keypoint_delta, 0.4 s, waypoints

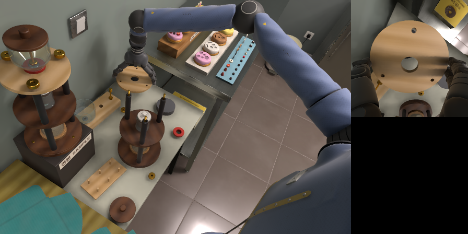R -33 977 1010, 0 100 0, 100 0 1, 152, tips 0 -102 170, 15 101 171, -15 101 171. Camera 1816, 14 77 62, 98 -18 0

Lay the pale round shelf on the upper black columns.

R509413453504501467497500533t500519508i500484507m500486506
